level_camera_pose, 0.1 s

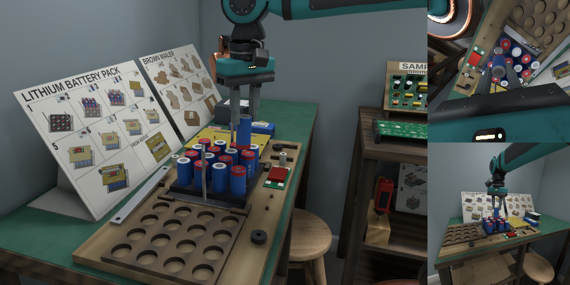R 62 218 672, 0 100 0, -90 0 -44, 31. Camera 1217, 0 38 92, 100 1 0
R515555418500600500410500456031

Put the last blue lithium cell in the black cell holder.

R516568419500600500410500456024
